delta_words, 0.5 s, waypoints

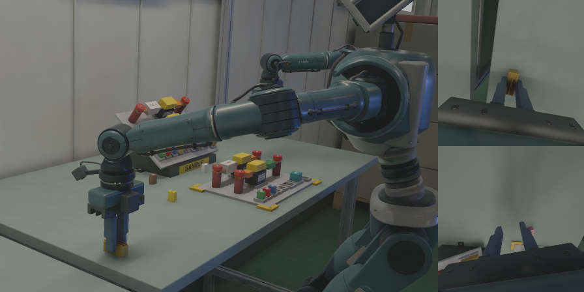R 187 353 1815, 0 100 0, 97 0 -26, 36. L -176 454 988, 0 100 1, 55 -1 83, 19. Base. Camera 480, 2 24 97, 100 -7 0

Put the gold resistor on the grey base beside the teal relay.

R right 0 L right 30 up 53 away 40 cw 12 close 18 B500500500
